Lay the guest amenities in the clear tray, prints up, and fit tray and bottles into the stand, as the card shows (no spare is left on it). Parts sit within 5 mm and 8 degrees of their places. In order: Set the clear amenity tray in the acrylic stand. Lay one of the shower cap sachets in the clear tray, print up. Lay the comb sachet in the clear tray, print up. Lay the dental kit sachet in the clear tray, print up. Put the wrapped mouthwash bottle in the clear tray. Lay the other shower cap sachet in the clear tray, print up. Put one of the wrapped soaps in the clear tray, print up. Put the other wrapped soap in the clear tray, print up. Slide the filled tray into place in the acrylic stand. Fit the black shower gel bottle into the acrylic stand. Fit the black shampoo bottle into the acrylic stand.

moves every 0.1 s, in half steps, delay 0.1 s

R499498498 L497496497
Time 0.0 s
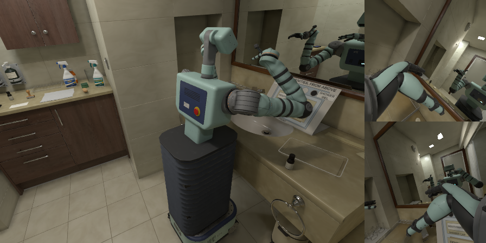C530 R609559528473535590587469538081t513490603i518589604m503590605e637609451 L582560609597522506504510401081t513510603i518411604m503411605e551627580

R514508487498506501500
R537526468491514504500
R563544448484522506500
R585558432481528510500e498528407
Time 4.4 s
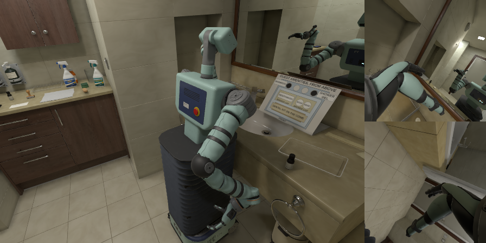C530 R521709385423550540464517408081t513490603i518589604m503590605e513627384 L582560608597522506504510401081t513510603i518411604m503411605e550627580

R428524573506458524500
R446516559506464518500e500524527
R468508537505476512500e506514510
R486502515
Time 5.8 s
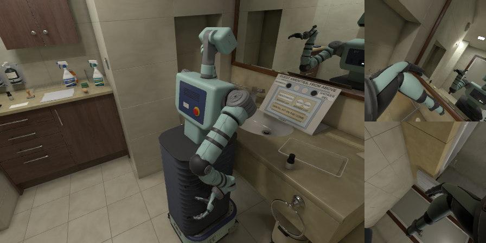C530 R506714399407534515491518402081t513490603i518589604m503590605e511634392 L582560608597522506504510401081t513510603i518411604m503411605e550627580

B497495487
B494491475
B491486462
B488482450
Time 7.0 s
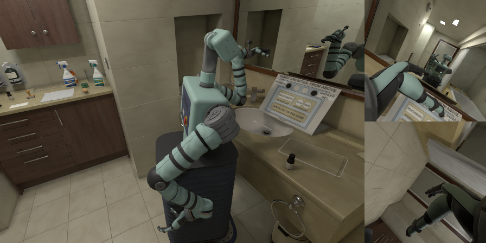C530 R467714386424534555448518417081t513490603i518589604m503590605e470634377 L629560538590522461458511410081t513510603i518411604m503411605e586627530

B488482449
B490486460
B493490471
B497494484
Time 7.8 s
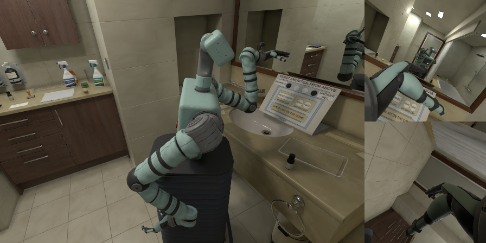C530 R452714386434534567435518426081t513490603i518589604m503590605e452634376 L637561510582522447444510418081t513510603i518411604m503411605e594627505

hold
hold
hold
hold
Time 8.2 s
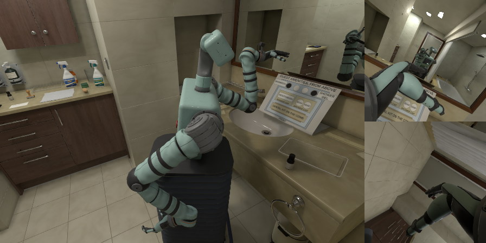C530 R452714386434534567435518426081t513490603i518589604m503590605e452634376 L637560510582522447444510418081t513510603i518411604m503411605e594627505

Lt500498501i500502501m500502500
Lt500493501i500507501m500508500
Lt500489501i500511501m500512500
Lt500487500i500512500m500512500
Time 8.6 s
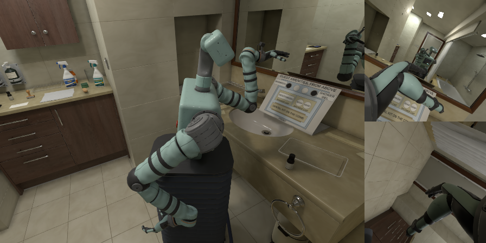C530 R452714386434534567435518426081t513490603i518589604m503590605e452634376 L637561510582522447444510418078t513506604i518416606m503415605e594627505

Lt500488500i500511500m500512500
Lt500488500i500511500m500512500
Lt500487500i500512500m500512500
Lt500487500i500511500m500512500
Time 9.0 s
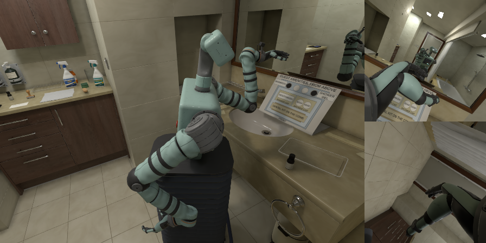C530 R452714386434534567435518426081t513490603i518589604m503590605e452634376 L637560510582522447444510418048t513491605i518430606m503430605e594627505

Lt500489500i500512500m500512500
Lt500499500i500502500m500501500
Lt501489498i500509498m500504499
Lt500498500i500503500m500503500
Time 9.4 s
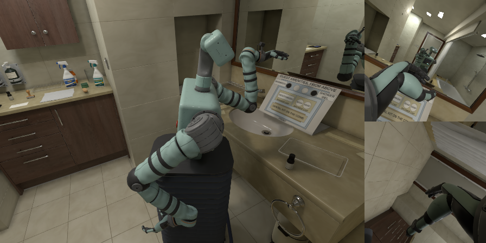C530 R452714386434534567435518426081t513490603i518589604m503590605e452634376 L637560510582522447444510418028t513481605i518441606m503440605e594627505

Lt500497500i500503500
Lt500491498i500506499m500504499
Lt499500500i500499500m500501500
Lt500501500i500499500
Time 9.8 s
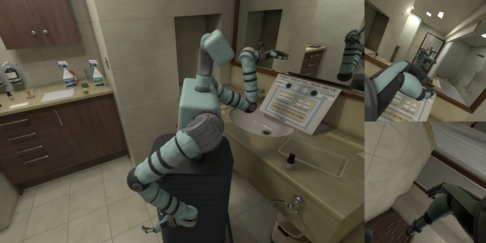C530 R452714386434534567435518426081t513490603i518589604m503590605e452634376 L637560510582522447444510418015t513473604i518447605m504445605e594627505

hold
hold
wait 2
L498496500
L496494499
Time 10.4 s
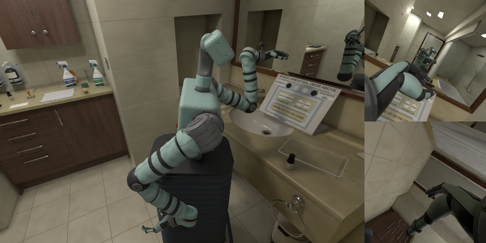C530 R452714386434534567435518426081t513490603i518589604m503590605e452634376 L637560510582522447444510418019t513477604i518445605m503444605e594627505

hold
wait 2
L499496498
L507500487508506502500
L521506466521514507500e501496494
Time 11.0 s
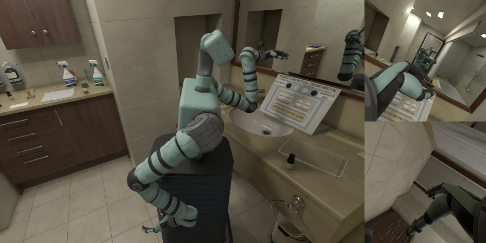C530 R452714386434534567435518426081t513490603i518589604m503590605e452634376 L637560509582522447444510418020t513477604i518445605m503444605e595626505

L533512440536526513500e506492485
L543522412550538514500e506490483
L548534388564548516500e507490481
L547546368577560515500e508486475
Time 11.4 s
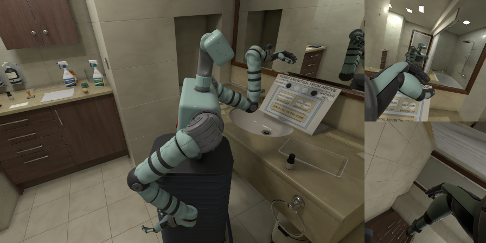C530 R452714386434534567435518426081t513490603i518589604m503590605e452634376 L643564496569543441429525435020t513477604i518445605m503444605e595625503

L541562352585574513500e509484471
L531580343592584511500e510484469
L518596344593592507500e508482469
L505608349592602504500e506482467
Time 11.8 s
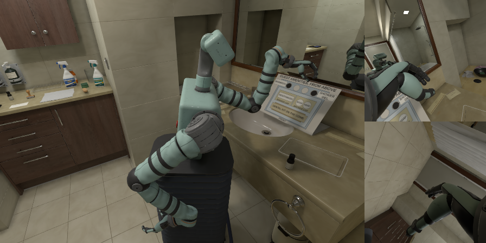C530 R452714386433534567435518426081t513490603i518589604m503590605e452634376 L652580465533584457407537502020t513477604i518445605m503444605e597622496

L490620359586610503500e505482464
L479626377578612501500e505482464
L474628399569612503500e503482464
L472628421559608504500e500484465
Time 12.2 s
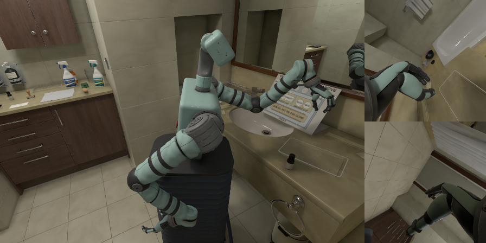C530 R452714386433534567435518426081t513490603i518589604m503590605e452634376 L650608435514599504445504584020t513477604i518445605m503444605e598618488

L471624443548602506500e499486469
L472614462539592510500e499488471
L476600480531582510500e499488473
L481586493522570510500e497490479
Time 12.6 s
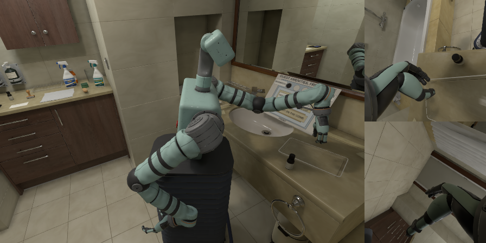C530 R452714386433534567435518426081t513490603i518589604m503590605e452634376 L645636423523593529519466592020t513477604i518445605m503444605e599615481

L485570501516558510500e498490483
L490556506512546509500e498492485
L494538509507532506500e499496487
L494522507503520505500e498498493
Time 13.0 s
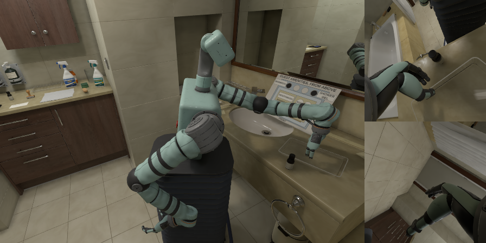C530 R452714386433534567435518426081t513490603i518589604m503590605e452634376 L642653422530590530560458568020t513477604i518445605m503444605e598613476

L497510505501510502500e499498496
Le500498498
hold
L498496501500500500500
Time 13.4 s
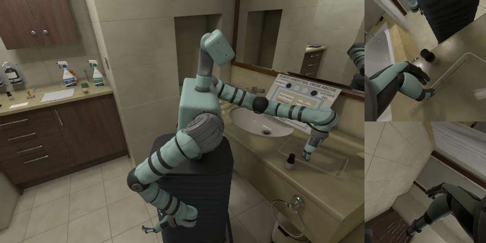C530 R452714386434534567435518426081t513490603i518589604m503590605e452634376 L642656423531591529567458561020t513477604i518445605m503444605e598612476

hold
L500502500
L502514499
L504526499
L505534497
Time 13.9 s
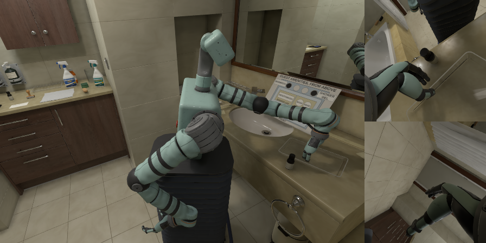C530 R452714386434534567435518426081t513490603i518589604m503590605e452634376 L642658422531591529567458561020t513477604i518445605m503444605e597612475

L503534497
L500526500
L500518502
L500514502
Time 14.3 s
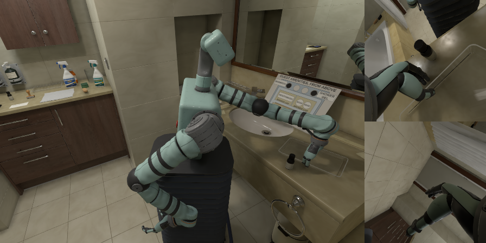C530 R452714386434534567435518426081t513490603i518589604m503590605e452634376 L643666422531591529567458561020t513477604i518445605m503444605e596614471

L498514501
L498512501
L498506501
L498502501
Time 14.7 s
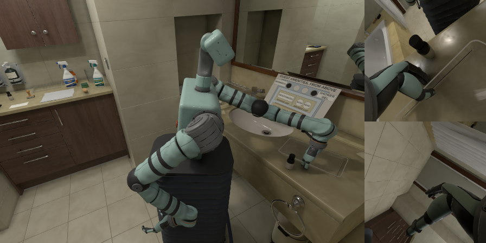C530 R452714386434534567435518426081t513490603i518589604m503590605e452634376 L643669422531591529567458561020t513477604i518445605m503444605e595614470

hold
hold
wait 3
L499496504
hold
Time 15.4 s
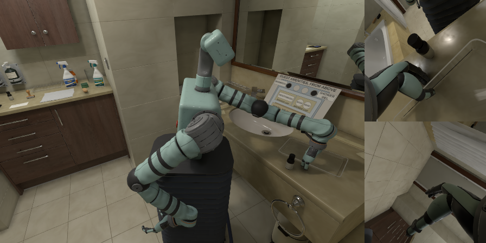C530 R452714386434534567435518426081t513490603i518589604m503590605e452634376 L643670422531591529567458561020t513477604i518445605m503444605e595615470

hold
L498502501
L498506501
L500506502
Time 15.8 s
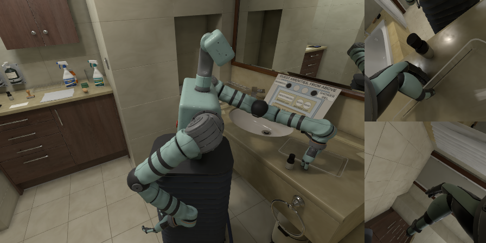C530 R452714386434534567435518426081t513490603i518589604m503590605e452634376 L643670422531591528567458561019t513477604i518446605m504445605e595615471

Li500498501
hold
L501502504i500496501m500497501
hold
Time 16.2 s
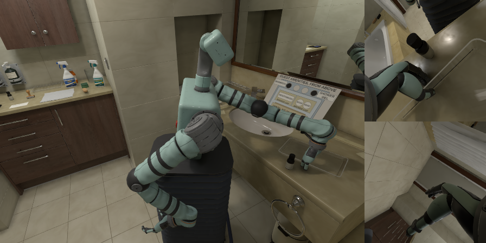C530 R452714386434534567435518426081t513490603i518589604m503590605e452634376 L643671422531591528567458561017t513477604i518447604m504446605e595615470

Li500495501m500496501
Lt500498500i500499501m500500501
L501496504t500496500i500502501m500503501
L501492504
L500492502t500496500i500504500m500505500
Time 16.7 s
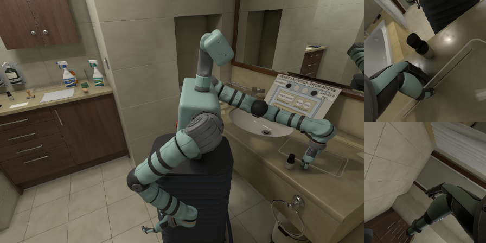C530 R452714386434534567435518426081t513490603i518589604m503590605e452634376 L643670422531591529567458561015t513475604i518447605m504447605e595615470

Lt500497501i500505500m500506500
Lt500497501i500505500m500506500
Lt500496500i500505500m500506500
Lt500500499i500506500m500505500
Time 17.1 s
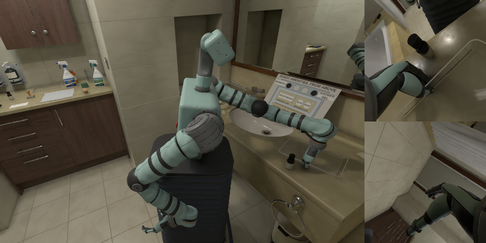C530 R452714386434534567435518426081t513490603i518589604m503590605e452634376 L643670422531591529567458561006t513472605i518452606m504454606e595615471

Lt500497499i500504500m500501499
Lt501489496i500505497m500502498
L498496501500500498500t502477491i499511493m500506496
L496494501509500490500t504468484i498517489m501510494
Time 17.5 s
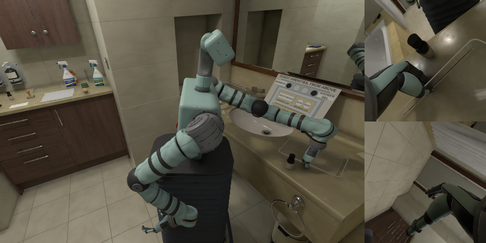C530 R452714386433534567435518426081t513490603i518589604m503590605e452634376 L643670422531591529567458561000t513469604i518457605m504456605e595615471

L496490499517500480500i498518490m501511494
L494486499528500470500i498519490
L492480498534500463500
L493470496534500463500i498518490
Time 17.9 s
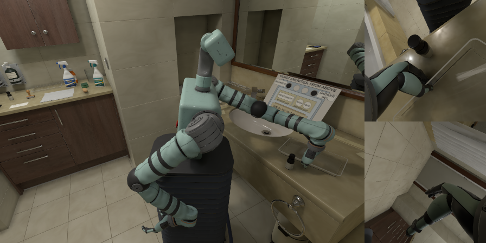C530 R452714386434534567435518426081t513490603i518589604m503590605e452634376 L643668422547577543557437552000t514467604i518457604m507457604e595616471

L493460496531500466500
L494448499525498475500
L498436500516498483500t504469483i499515492
L498426501509500490500
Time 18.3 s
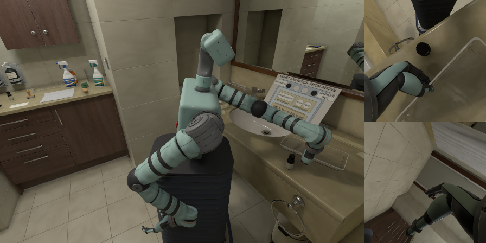C530 R452714386433534567435518426081t513490603i518589604m503590605e452634376 L643658422561555557541417537000t513469604i518459604m507457604e594614468

L499422506
L501428531502504499500e529458540
L503434563502506499500e542446579
L505446586502508500500e537454598
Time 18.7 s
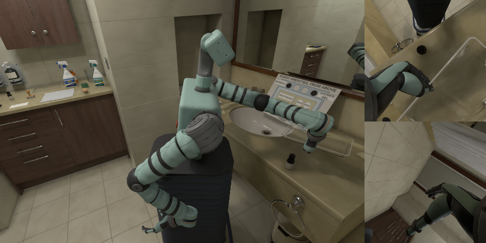C530 R452714386434534567435518426081t513490603i518589604m503590605e452634376 L643642426565551556538414534000t514468604i517458604m507457604e598607471

L505452598500510502500
L504456602501510502500
L506456600502510500500
L506456598502508500500
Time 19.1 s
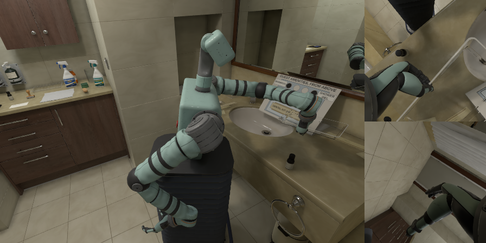C530 R452714386434534567435518426081t513490603i518589604m503590605e452634376 L645632446569552550541414531000t514468604i517458604m507457604e605599494

L506456600502508500500e491484593
L506456600502510500500e484490589
L506454600502510500500
L504456600502510500500
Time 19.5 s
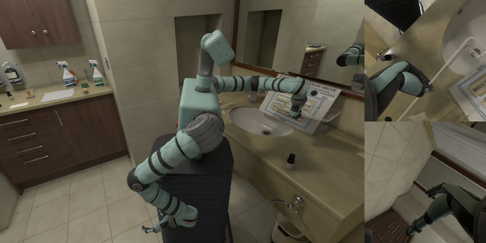C530 R452714386434534567435518426081t513490603i518589604m503590605e452634376 L647623468573552545544414528000t514468604i517458604m507457604e603596516

L505456598502510500500
L504462583502508500500t504468482m498510494
L503470565502506500500e477500544
L501480537m499509496e486504523
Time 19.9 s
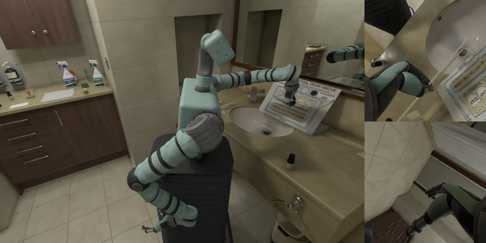C530 R452714386434534567435518426081t513490603i518589604m503590605e452634376 L648614487576552539546415524000t513468604i516458604m503458603e596592533

Li500516491m501503499e496500507
L498496500500500498500
L499496498m500505497
hold
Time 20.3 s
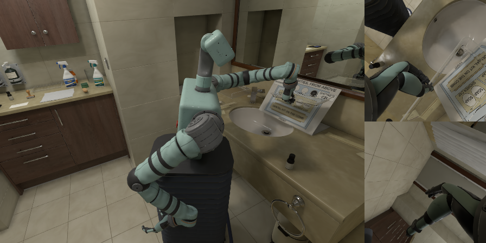C530 R452714386433534567435518426081t513490603i518589604m503590605e452634376 L648613490576552538546415524000t514468604i517457604m503458603e595593536

hold
Lt503469482m501504499
hold
L497496497
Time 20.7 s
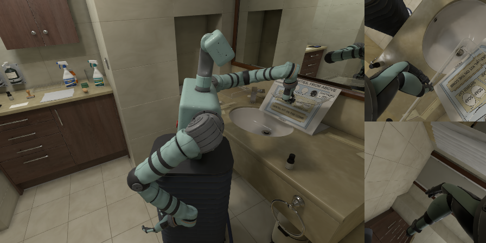C530 R452714386434534567435518426081t513490603i518589604m503590605e452634376 L649613490576552538546415524000t514468604i517457604m503458604e595593536

hold
hold
hold
B499502501
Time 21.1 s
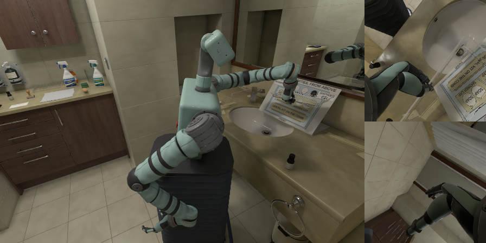C530 R452714386434534567435518426081t513490603i518589604m503590605e452634376 L648613490576552538546415524000t514468604i517457604m503458604e595593536

B497508504
B493518509
L496496507500500498500 B489528513
B485537517
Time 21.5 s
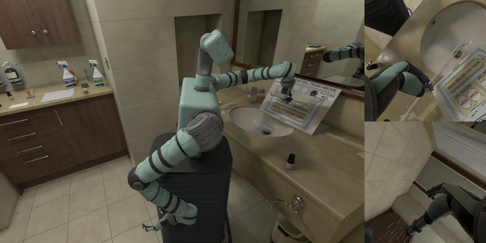C530 R452714389432533566437519425081t513490603i518589604m503590605e451634380 L646613497575552540546414524000t514468604i517457604m503458604e592593541

L495498511t502469482i499516491m501505497 B482544522
B479550525
B477556527
B476559529
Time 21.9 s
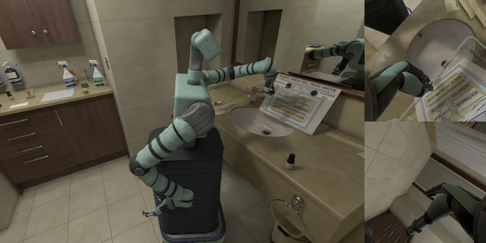C530 R448714408428534561442518421081t513490603i518589604m503590605e449634396 L634613529573552545544414527000t513467604i518457604m503457604e579593566

Lt502469482i498515492m501507497 B475560530
B475560530
B476558528
B477555526
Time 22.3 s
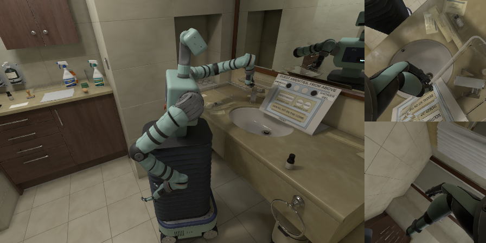C530 R441714430423534554450518416081t513490603i518589604m503590605e443634417 L615613568568552552541414531000t513467604i518457604m504456604e557593598

Li498514493m500509496 B480549524
B483542521
B486535517
Li499516492 B489526513
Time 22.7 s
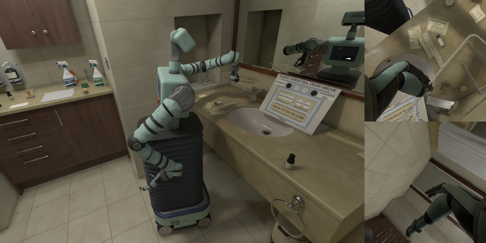C530 R434714446419534548456518412081t513490603i518589604m503590605e437634435 L599613596565552556539414534000t513467604i517457604m505456605e538593624

B493516508
B498507503
hold
hold
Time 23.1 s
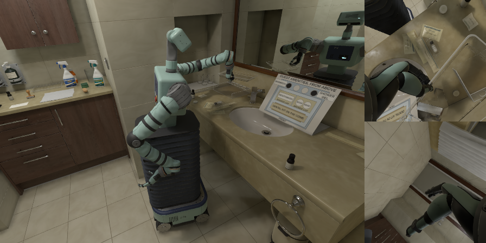C530 R432714451418534546457518411081t513490603i518589604m503590605e435634441 L593613604563552558538414535000t513467604i517457604m505456605e530593633

hold
hold
hold
hold
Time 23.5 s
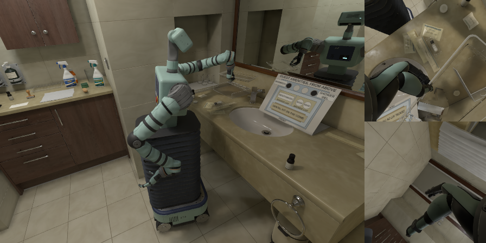C530 R433714451418534546457518411081t513490603i518589604m503590605e435634441 L594613604563552558538414535000t513467604i517457604m505456605e530593633

hold
hold
L492500523500502498500
L486504550500504498500
